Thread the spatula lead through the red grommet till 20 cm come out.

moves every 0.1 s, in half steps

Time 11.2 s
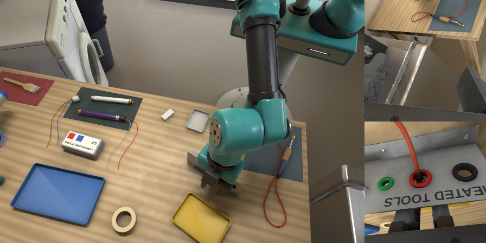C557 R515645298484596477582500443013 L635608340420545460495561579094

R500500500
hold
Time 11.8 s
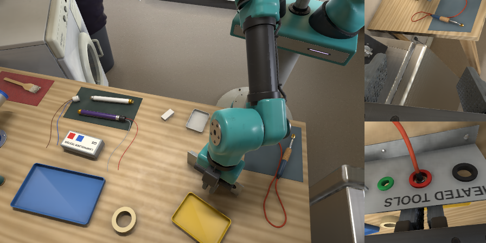C557 R515645298484596477582500443008 L635608340420545460495561579094

R474492471499500503500
R458486472496508505500
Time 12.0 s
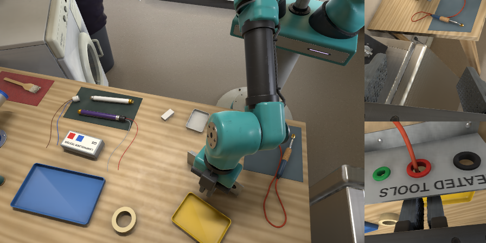C557 R512644294484596477582500443009 L635608340420545460495561579094

R448478482493518507500
R434472493491524508500
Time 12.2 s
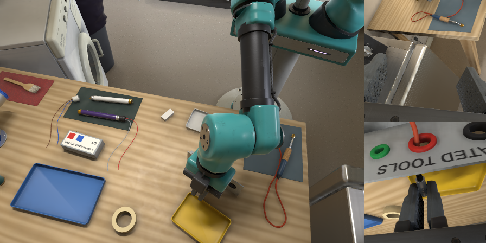C557 R508643293481595476580500439009 L635608340420545460495561579094

R423472502491528508500
R411478510491530508500
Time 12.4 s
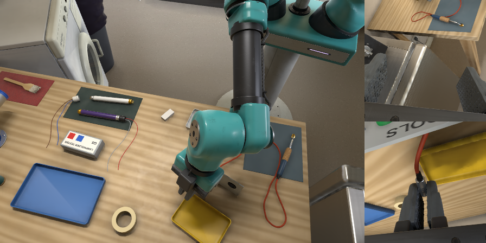C557 R498639292474593475571500430009 L635608340420545460495561579094

R408486517494530509500
R401498524495530508500
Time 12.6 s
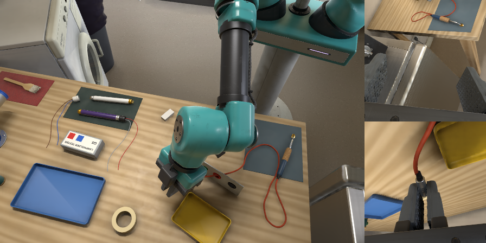C557 R491637293470592475565500424009 L635608340420545460495561579094

R401506528495526508500
R399514532495526508500 L500500500
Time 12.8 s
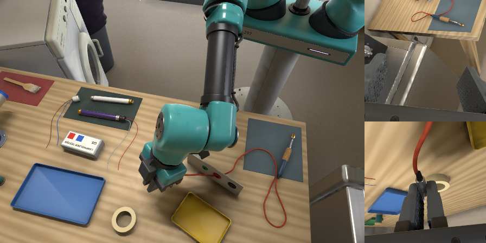C557 R477638297464591478554501416009 L635608340420545460495561579094

R407514529495526508500
R430528521498518504500
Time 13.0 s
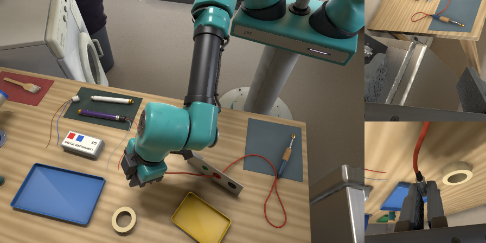C557 R467639300460589480545500411009 L635608340420545460495561579094

R451542513498510501500
R470556505501504497500
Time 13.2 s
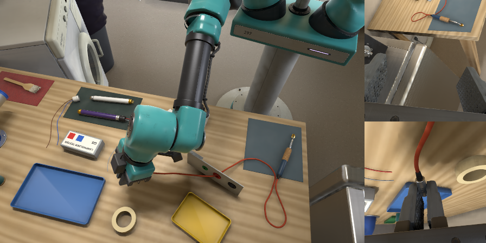C557 R461644302459589481542500409009 L635608340420545460495561579094

R482560502
R493544500
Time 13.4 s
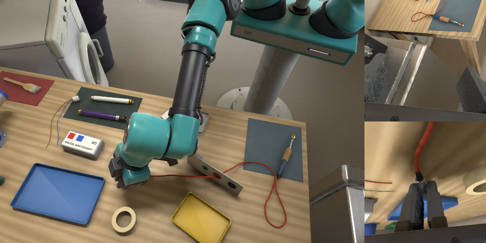C557 R459650302460590482541500409009 L635608340420545460495561579094

R498524501
hold
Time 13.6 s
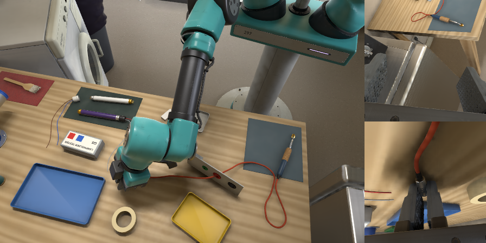C557 R458653302460590482541500409009 L635608340420545460495561579094

R500502500
hold
hold
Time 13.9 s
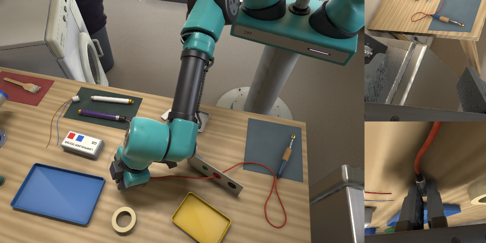C557 R458653302460590482541500409009 L635608340420545460495561579094

R500502500502500499515
hold
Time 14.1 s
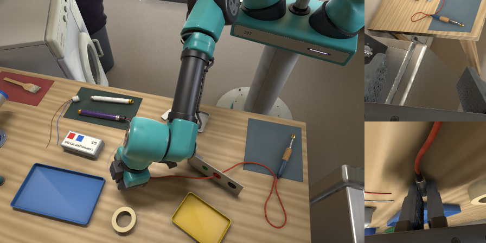C557 R458653302460590482541500409011 L635608340420545460495561579094

R502500499500500500500
hold
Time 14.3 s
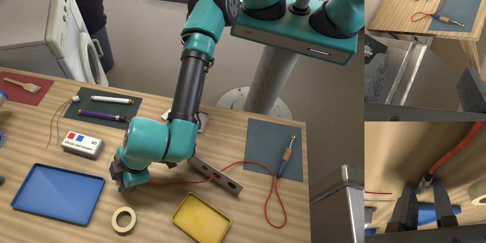C557 R458653302460590482541500409024 L635608340420545460495561579094

R501482502
R503452508
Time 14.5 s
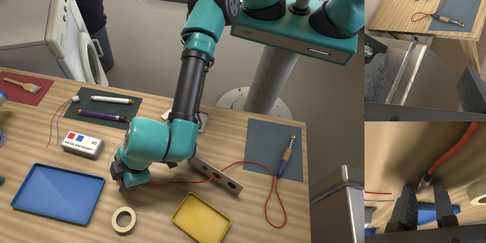C557 R459653302460590482541500409024 L635608340420545460495561579094

R508426512500492500513
R514426517500478500500
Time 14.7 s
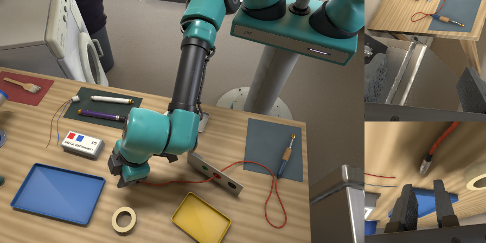C557 R460645303460590481543500410029 L635608340420545460495561579094

R516424525500466500520
R518428529501464497500
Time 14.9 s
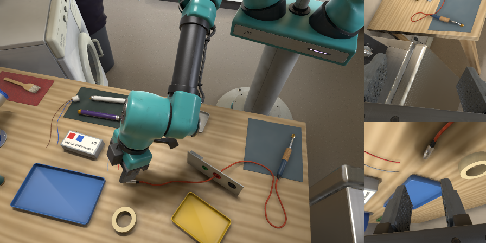C557 R461638305462590478551500414041 L635608340420545460495561579094

R518426529501464497514
R519428526502464499500
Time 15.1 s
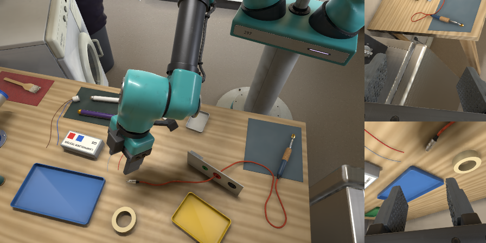C557 R463630308466590473563500422053 L635608340420545460495561579094

R516442521502470499500
R507474510
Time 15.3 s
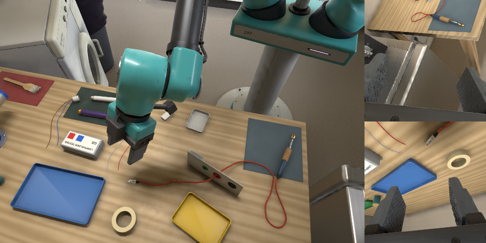C557 R465622312471590468574500433059 L635608340420545460495561579094

hold
hold
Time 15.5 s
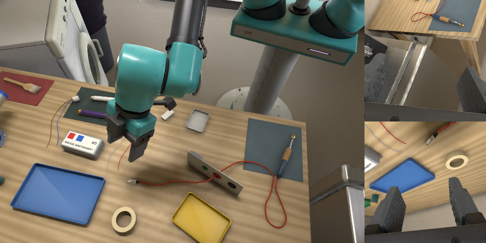C557 R465621312471590468575500434059 L635608340420545460495561579094

hold
hold
